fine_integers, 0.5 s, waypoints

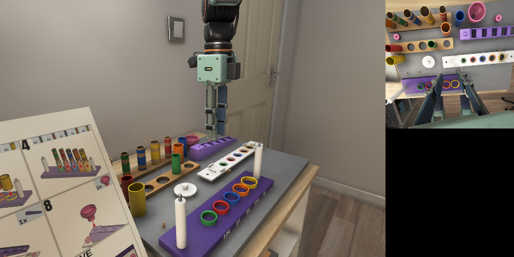R 500 -17 166, -1 1 -100, 19 -98 -1, 40. Base. Camera 193 414 345, 64 -70 -32, -74 -67 -1
50031,-1694,16614,-31211,-2917,205,3977,0,0,0

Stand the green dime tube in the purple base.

57948,3297,12419,-26300,-16944,-43,3982,-26,6,0
